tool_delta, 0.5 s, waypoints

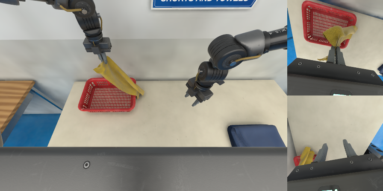R 249 498 286, 0 100 0, 41 0 -91, 50. L -211 399 467, 0 100 1, 100 0 1, 4. Base. Head 0 58. Camera 1600, 0 85 53, 100 0 0

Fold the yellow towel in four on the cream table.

R500500500 L500435545500500500496 B500500500
